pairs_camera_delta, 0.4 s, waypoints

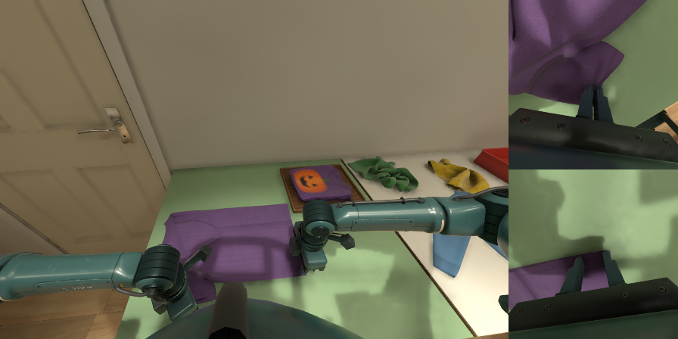R 136 261 528, 0 76 65, 9 64 -76, 33. L -165 331 459, 0 76 64, 60 51 -61, 5. Base. Head -6 40. Camera 1343, 0 -76 -64

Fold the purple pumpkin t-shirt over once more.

R: position x=+0 y=+0 z=+0 rotation rx=+0.1 ry=-0.4 rz=+0.2 grip=+7 | L: position x=-1 y=+1 z=+2 rotation rx=+0.3 ry=+0.2 rz=+0.6 grip=+2 | head pan=+0.0 tilt=+0.1
